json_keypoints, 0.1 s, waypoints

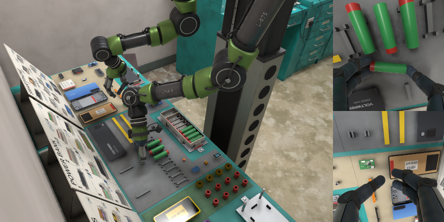R 322 -314 892, 14 -1 -99, 99 1 14, 11, tips 0 -15 145, 12 14 146, -12 14 147. L 376 -3 821, 0 0 -100, 35 94 0, 60, tips 0 39 145, 12 -39 147, -12 -38 147. Base. Camera 695 623 1670, -42 -61 -67, -83 56 2
{"right": {"points": [304.8, -313.3, 1010.3, 306.7, -314.4, 889.3, 337.4, -314.0, 893.7], "thumb": [0.0, -14.6, 144.8], "index": [11.5, 13.5, 146.2], "middle": [-11.5, 13.6, 146.6]}, "left": {"points": [375.6, -3.0, 940.8, 390.3, 34.9, 820.9, 361.8, -40.3, 820.6], "thumb": [0.0, 38.7, 145.5], "index": [11.5, -39.1, 146.5], "middle": [-11.5, -38.4, 146.5]}, "base": [0.0, 0.0, 0.000]}

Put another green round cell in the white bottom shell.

{"right": {"points": [304.9, -312.8, 1010.0, 306.9, -314.0, 889.1, 337.5, -313.6, 893.5], "thumb": [0.0, -14.7, 144.8], "index": [11.5, 12.7, 146.2], "middle": [-11.5, 12.8, 146.4]}, "left": {"points": [376.3, -2.9, 943.0, 388.1, 28.4, 823.1, 364.0, -33.4, 822.9], "thumb": [0.0, 33.7, 144.7], "index": [11.5, -35.2, 146.5], "middle": [-11.5, -35.3, 146.4]}, "base": [0.5, 0.0, 0.000]}
